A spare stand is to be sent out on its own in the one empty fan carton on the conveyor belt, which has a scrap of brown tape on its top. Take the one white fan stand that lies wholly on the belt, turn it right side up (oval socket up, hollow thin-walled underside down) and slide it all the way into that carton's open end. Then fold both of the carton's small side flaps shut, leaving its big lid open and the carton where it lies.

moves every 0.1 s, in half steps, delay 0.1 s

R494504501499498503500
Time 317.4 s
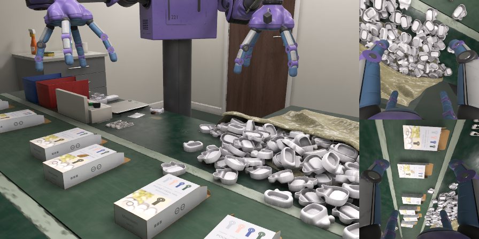C517 R420546506506600499593495537195t500390679i610500679m500609679r391500679 L565535505500600500409500459195t500610679i610500679m500390679r390500679

R543506495497502479500i503500499r496500499 L516504500
R530520504499498482500i513500495r487500494
Ri521500490r478500489 L502502499
R501496497i528500484r475500486
Ri521500486r479500486 L500498500
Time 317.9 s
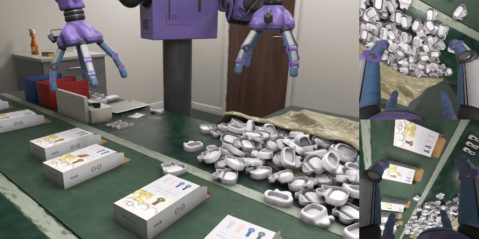C517 R426547505515599498592487537195t500390679i632500669m500610679r369500669 L567536505500600500409500458195t500610679i610500679m500390679r390500679

R499502498501500497500t500511500i514500488m500490500r485500489
R505506497499498494500t500512500m500488500r491500493 L500500500
R508514493497496486500m500489500
R512522484494494476500t500504500m500490500
R515528478492492473500t500503500m500489500
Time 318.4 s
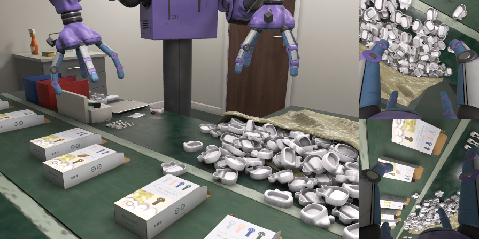C517 R427549504523597497590480539175t500402679i641500662m500597679r354500657 L567536505500600500409500458195t500610679i610500679m500390679r390500679

R520532478489492472500t500505500m500489500
R522534477487494473500t500507500m500489500
R523532471485496472500t500509500m500489500
R524532469483496473500t500509500m500489500
R527534467479496475500t500508500m500489500
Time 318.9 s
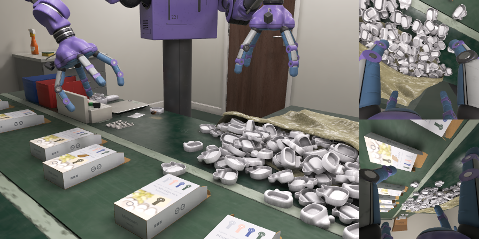C517 R435558497550586488578461549144t500414679i640500662m500577679r354500657 L567536505500600500409500458195t500610679i610500679m500390679r390500679

R518546463472488490500t500508500m500489500
R481606503480494502500t500508500m500488500
R499580544493492492500t500508500m500488500
R539522559498484483500t500509500m500488500
R612450416495500487500t500510500m500488500
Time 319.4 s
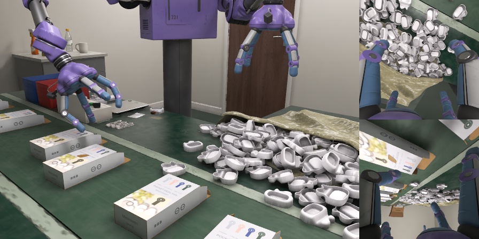C517 R437572499560578483569460560116t500426679i640500662m500562679r354500658 L566536505500600500409500458195t500610679i610500679m500390679r390500679

R603466387500506500500t500511500m500494500
R596494388507504508500t500512500m500495500
R598526408515496510500t500512500
R608544402519494515500t500503499i505500495m500493498
R635556383522494524500t500512497i502500498m500481494r503500503
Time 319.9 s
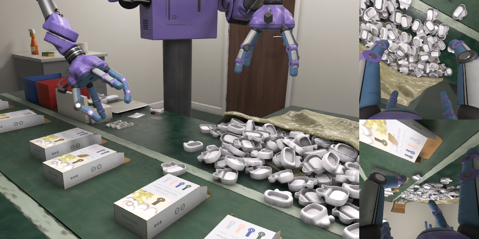C517 R446566492556579475574466558087t500444679i640500663m500551679r354500658 L566536505500600500409500458195t500610679i610500679m500390679r390500679

R662572380527492529500t500505499i505500495m500495499r501500500
R677590374531492531500t500511498i503500498m500492498r503500503 L496498502
R709604373533490532500t500498502m500512503r498500498
R729618377537490534500i505500496
R746628387541488534500i505500496m500510502
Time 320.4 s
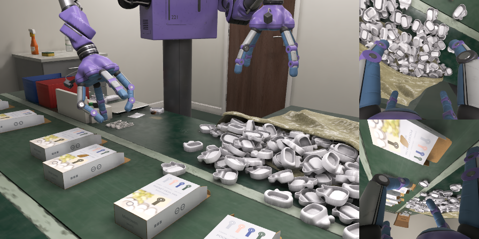C517 R451569485539588472583480552079t500450679i642500661m500548678r355500658 L567536505500600500409500458195t500610679i610500679m500390679r390500679

R761642390545486537500
R778654396550484541500
R788666402553484546500
R791674412557482551500
R784676416560482552500 L500500500
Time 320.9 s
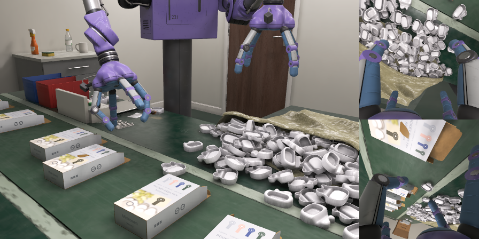C517 R459574481529590467586491550084t500448679i646500658m500552679r354500658 L567536505500600500409500458195t500610679i610500679m500390679r390500679

R789684420562482555500
R800690419562480560500
R800692419
hold
R800692419
